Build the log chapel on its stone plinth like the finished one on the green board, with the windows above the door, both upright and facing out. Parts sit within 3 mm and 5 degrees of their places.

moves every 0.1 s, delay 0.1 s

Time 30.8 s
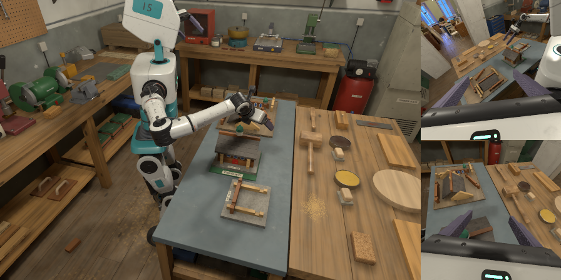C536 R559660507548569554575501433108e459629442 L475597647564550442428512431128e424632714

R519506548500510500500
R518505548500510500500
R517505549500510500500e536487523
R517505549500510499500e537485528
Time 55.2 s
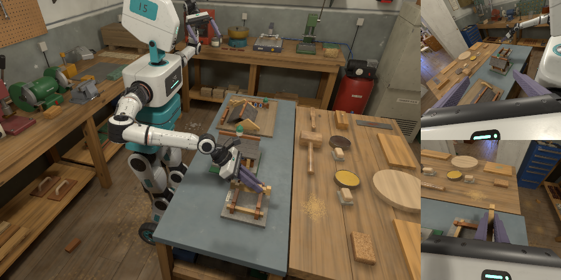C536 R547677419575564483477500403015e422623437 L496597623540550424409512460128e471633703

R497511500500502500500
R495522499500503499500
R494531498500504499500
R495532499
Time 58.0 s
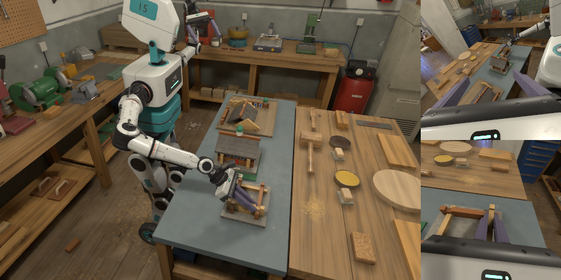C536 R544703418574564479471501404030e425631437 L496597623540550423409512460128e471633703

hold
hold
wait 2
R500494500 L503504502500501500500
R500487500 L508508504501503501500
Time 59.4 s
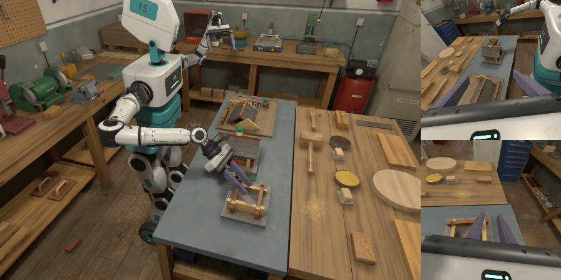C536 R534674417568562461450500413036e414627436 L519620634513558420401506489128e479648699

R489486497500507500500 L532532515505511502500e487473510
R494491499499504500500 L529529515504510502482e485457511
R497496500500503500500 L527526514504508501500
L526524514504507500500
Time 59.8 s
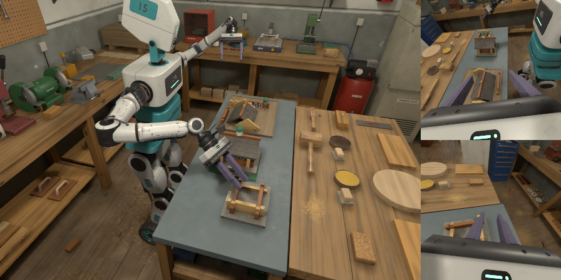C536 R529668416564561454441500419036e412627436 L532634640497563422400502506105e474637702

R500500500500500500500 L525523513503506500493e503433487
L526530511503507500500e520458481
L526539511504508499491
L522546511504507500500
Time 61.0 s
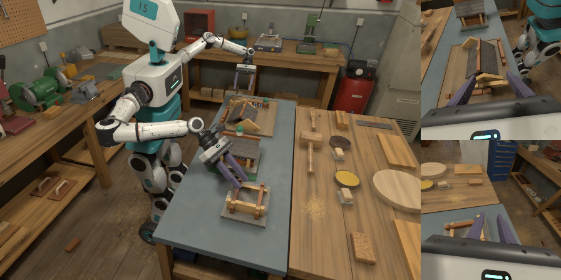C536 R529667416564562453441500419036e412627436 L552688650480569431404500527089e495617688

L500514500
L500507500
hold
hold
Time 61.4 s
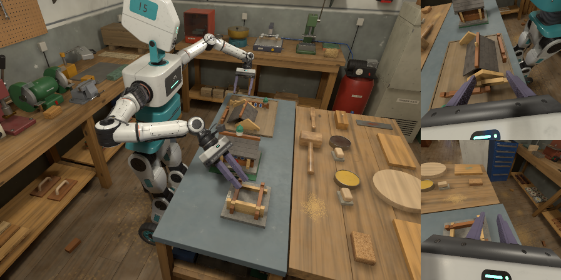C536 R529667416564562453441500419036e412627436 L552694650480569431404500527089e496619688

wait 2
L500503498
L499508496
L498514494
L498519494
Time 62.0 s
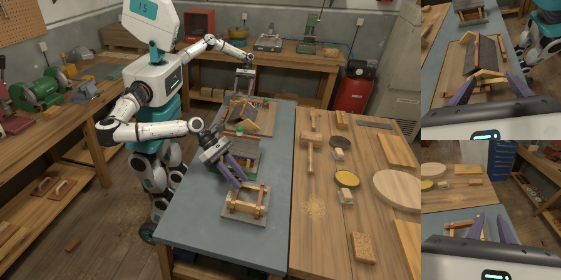C536 R529667416564562453441500419036e412627436 L552695650480570431404500527089e496619687

L499520496500501500500
L500519498
L500514500e507502494
L500508500e505499495
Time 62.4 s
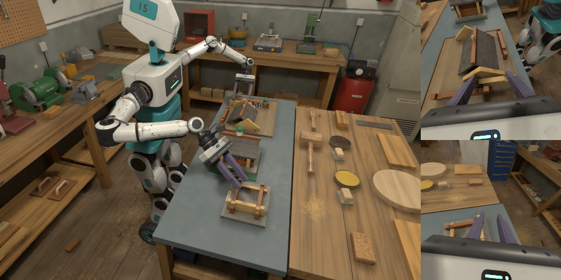C536 R529667416564562453441500419036e412627436 L551704648480569431404500528089e499622686

L500503500e502499498
Le501499499
hold
L500500500500500500477
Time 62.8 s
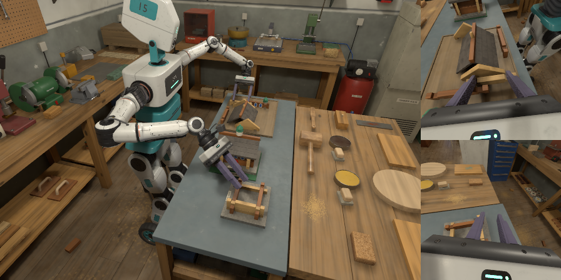C536 R529667416564562453441500419036e412627436 L551706648480569431404500528089e500622685

hold
hold
hold
hold
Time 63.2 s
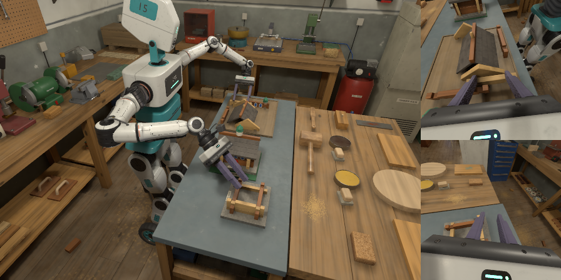C536 R529667416564562453441500419036e412627436 L551706648480569431404500528082e500622684

hold
L500495500500500500490
L500488500500500500490
L500477500500500500490
L500467500
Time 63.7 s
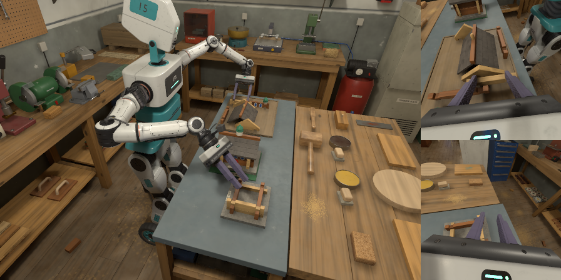C536 R529667416564562453441500419036e412627436 L551702648480570431404500528082e498619686

L500458500
L500451499
L499449498500499501500
L498449496
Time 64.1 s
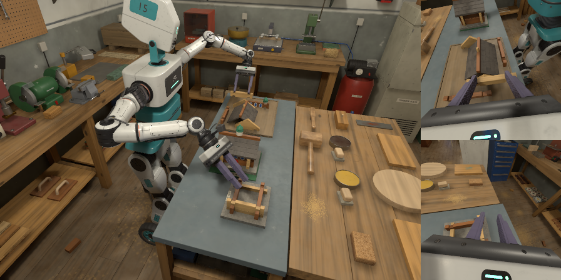C536 R529667416564562453441500419036e412627436 L551686648480570431404500528082e494614687

L498450494499498500500
L497453493499496500500
L496461491500495500500
L495469487500494501500
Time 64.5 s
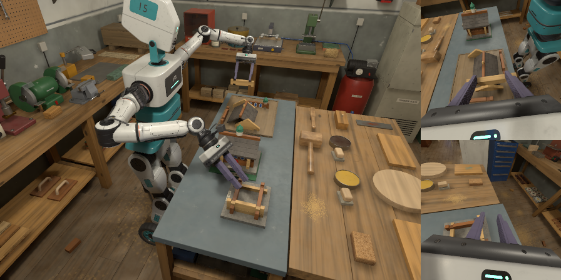C536 R529668416564562453441500419036e412627436 L551664646483570430403500523082e487606690

L494475482500491501500e479490507
L493478478499488500500e473491510
L491478475499486499500
L490478474500486500500
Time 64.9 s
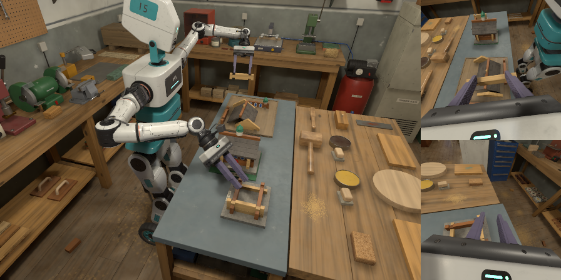C536 R529668416564562453441500419036e412627436 L548652638493570429400500510082e478602693

L492480478500488500500
L494484483500490500500
L496489488499493500500
L497493493499496500500
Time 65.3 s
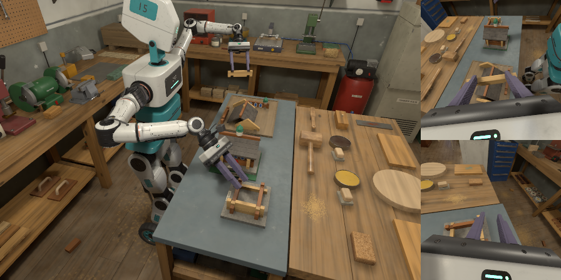C536 R529667415564562453441500419036e412627436 L544644628507570429400500491082e467598695

L499497497
hold
hold
hold
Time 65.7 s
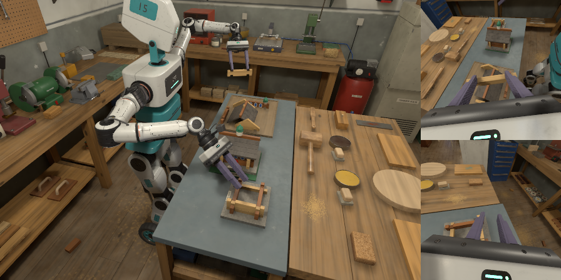C536 R529667416564562453441500419036e412627436 L544642626509569429401500487082e465597695

B500500498
B500500492
B500500483
B500500473
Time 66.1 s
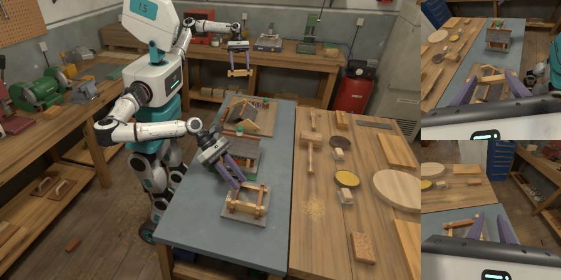C536 R527667414563562452440500420036e411627436 L545642624508569428401500489082e466597695

R499500499 L500500499 B500500464
B500500455
R499500499 B500500448
B500500441
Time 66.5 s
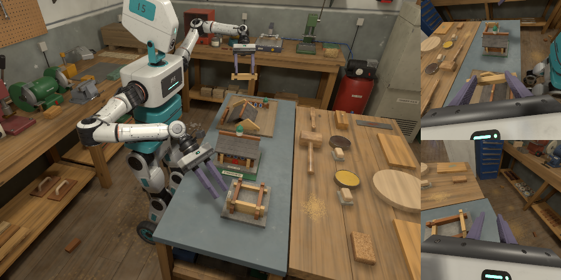C536 R506667402557562445430500428036e396627438 L550642609499569428400500501082e479597689

L500499499 B500500436
R499500500 B500500430
B500500426
B500500423
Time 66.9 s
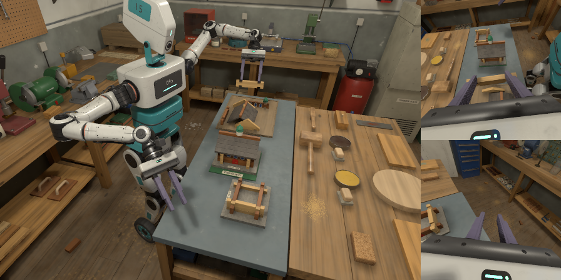C536 R463667386542562434416500446036e361627448 L554642577482569430403500524082e506597669

L500500500 B500500421
B500500420
B500500421
R499500500 B500500422
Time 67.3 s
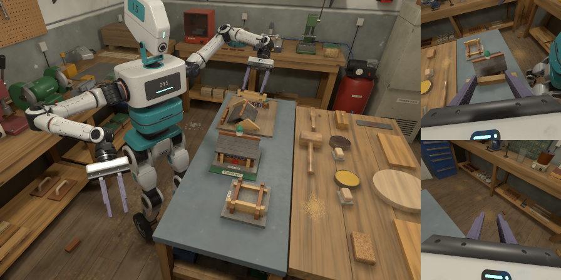C536 R422667381527562426406500465036e339627461 L551642548468570436410500544082e522597652

L500500500 B500500424
R500500500 B500500427
B500500432
B500500438
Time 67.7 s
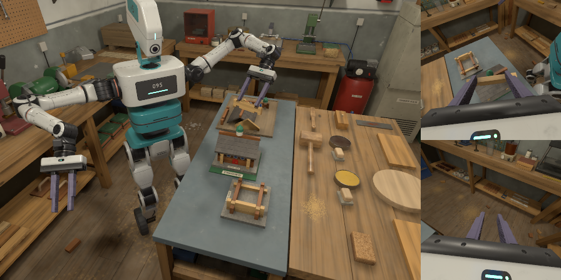C536 R377667385510562422401500488036e314627482 L541642518454570445423500564082e537597625

B500500444
R501500500 B500500451
L501500501 B500500459
B500500467
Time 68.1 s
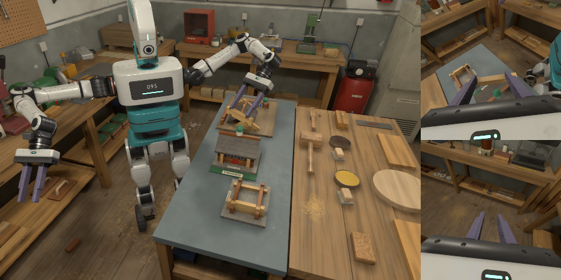C536 R344667395496562421400500506036e298627505 L529642497445569454436500576082e545597600

R501500499 B500500476
B500500485
R502500499 L501500501
hold
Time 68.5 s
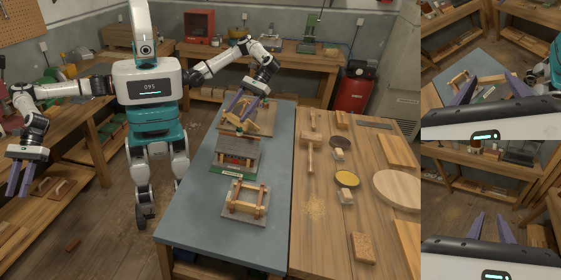C536 R335668399491562422401500511036e295627511 L525642491443569457440500580082e546597594

hold
hold
hold
L501503498500498500500
L503508495500496500500
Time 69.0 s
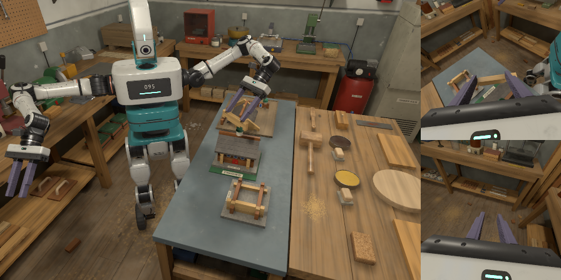C536 R335667399491562422401500511036e295627511 L525642492443569456439500580082e546597594

L506514492500493500500
L508521487500489500500
L511527482500486500500
L514531477500484500500
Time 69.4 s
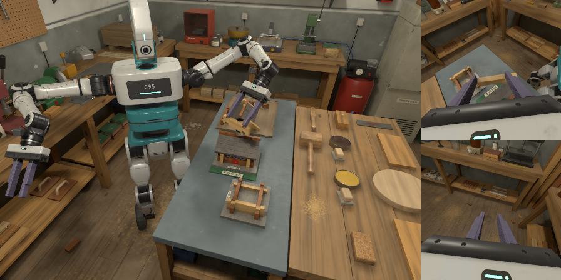C536 R335667399491562422401500511036e295627511 L528648488448569450431500573082e546598595

L516532471500483500500
L517532465500483499500e502495477
L517529461500484499500e502495468
L517527459500486500500e502498464
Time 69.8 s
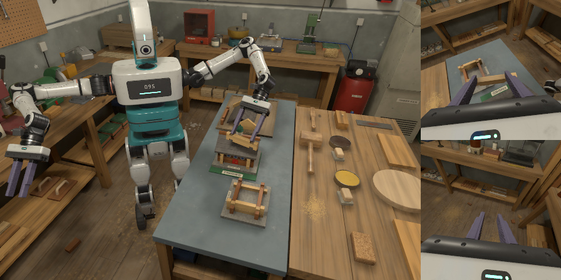C536 R335667399491562422401500511036e295627511 L534662476461570440416500554082e547598588

L517529460499487500500
L516531463499488499500
L513533470499490500500
L509535478500493500500
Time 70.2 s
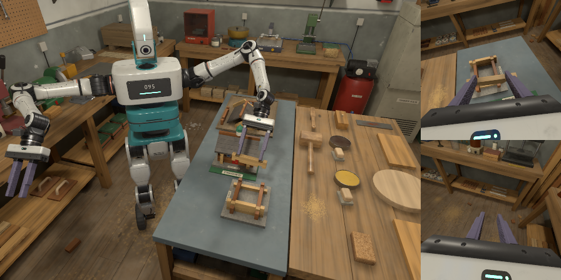C536 R335667399491562422401500511036e295627511 L541675459474570433407500536082e548598572

L505532487500496500500
L503525493499498500500
L502517497
L500510499
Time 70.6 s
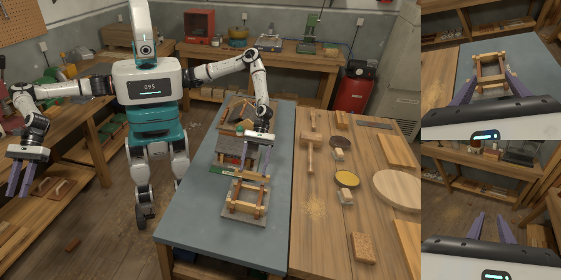C536 R335667399491562422401500511036e295627511 L544689452479570432404500529082e550605563

L499505500
L499501500
hold
hold
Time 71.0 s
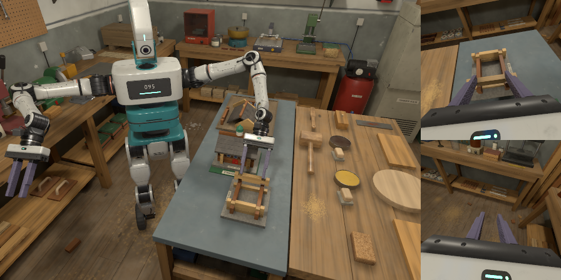C536 R335667399491562422401500511036e295627511 L544692452479570431404500529082e551607562

hold
L500503499
L499507498
L499510499
L500511500
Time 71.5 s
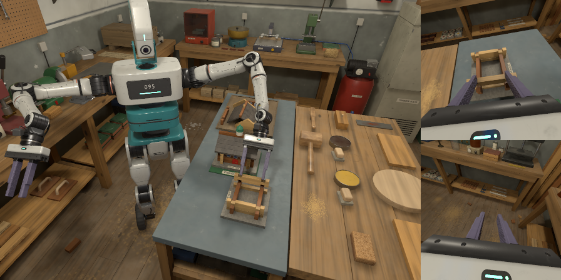C536 R335667399491562422401500511036e295627511 L544695451479570431404500529082e551609561

L500510500
L500509500
L500507500
L500505500
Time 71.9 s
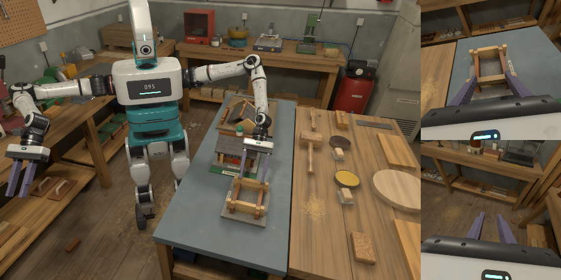C536 R335667399491562422401500511036e295627511 L544698451479570431404500529082e552611561

L500503500
hold
hold
L500500500501500500510
L500500500501500500507
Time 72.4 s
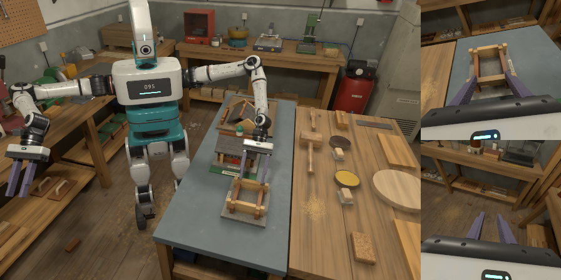C536 R335667399491562422401500511036e295627511 L544699451479569431404500529082e552612560

hold
hold
hold
hold
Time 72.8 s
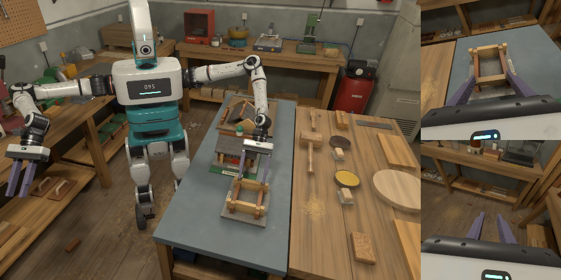C536 R335667399491562422401500511036e295627511 L544699451479570432404500529089e552611560

hold
hold
R505500500500502500500 L500495500
R512499500501504500496 L501487500
R522498500502506500500 L502476500
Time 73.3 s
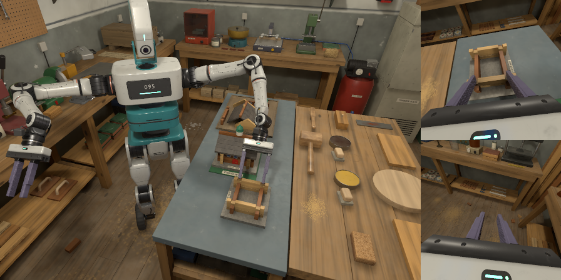C536 R337667399490562422401500513036e295626510 L544698451479570432404500529089e552611560

R532498500503509499500 L506467501
R541497500503513499500 L517462504498502500500
R547497500503515499500e545478457 L529462507496503501500
R548496501503514499500 L535466509495503502500
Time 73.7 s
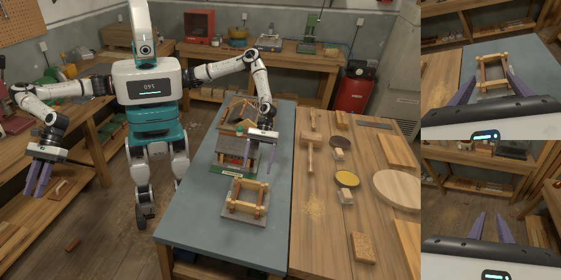C536 R352667399479565427404501528032e305621497 L549683452478568431405500531089e551605565

R545496501504513499500 L535469508495503502500
R536498501503512499500 L529474507496503501500
R529499500502509499500 L522480505497502501500
R519499500501505499500 L515487503498501501500
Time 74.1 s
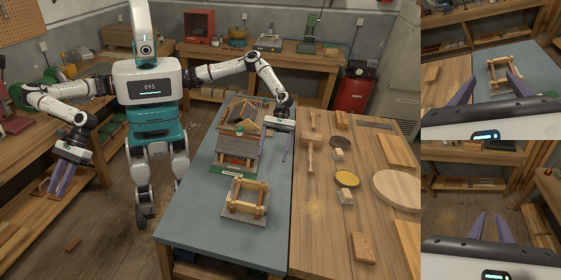C536 R370665399466569436411500546032e327614482 L563670456473563427406500535089e553610572

R511499500501503500500 L509493502
R505500500 L504496501
hold
hold
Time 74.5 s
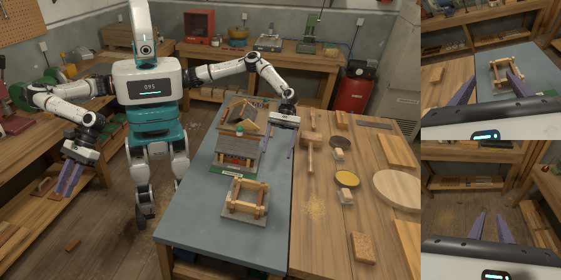C536 R375665399464570438414500550032e334614479 L567667457472562427407500536089e553611573

hold
B500500501
B500500505
B500500510
B500500516
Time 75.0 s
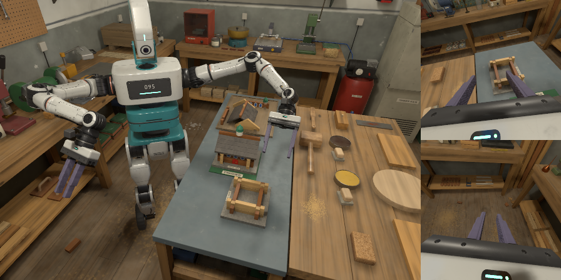C536 R376665399464570438413500549032e335614479 L567667458473562427406500535089e553611573

B500500521
R501500500 B500500526
L501500501 B500500531
B500500536
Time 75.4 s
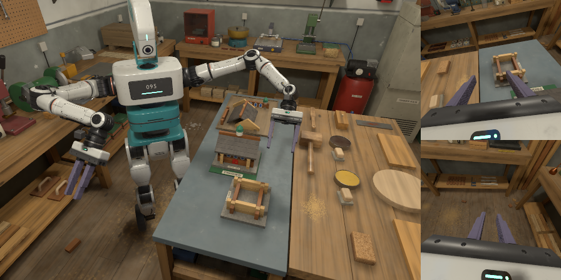C536 R387665397468570435410500544032e341614474 L574667467477562425404500529089e553611582

B500500540
R501500500 B500500545
B500500549
B500500554
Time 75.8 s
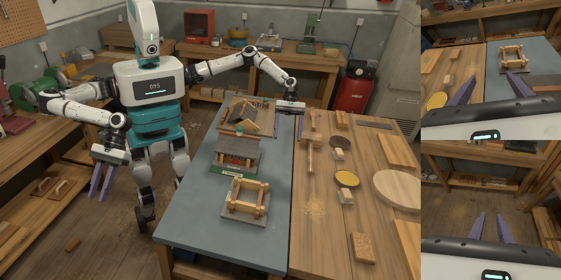C536 R409665394476570432405500533032e354614465 L587667487487562423401500517089e551611599

L500501501 B500500558
B500500562
R501499501 B500500565
B500500568
